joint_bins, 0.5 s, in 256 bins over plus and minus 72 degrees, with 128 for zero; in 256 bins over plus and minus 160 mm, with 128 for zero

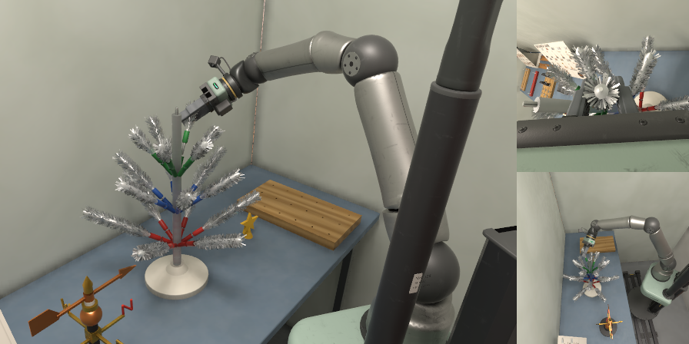R joints -11 30 4 81 58 67 -54, 595 317 396, 0 82 -57, 69 -41 -59, 30. Torso joints 547. Base. Camera -441 520 787, 83 -33 -45, -33 -94 8

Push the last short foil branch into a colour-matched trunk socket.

128 127 129 134 130 124 124 63 128 128 128 128
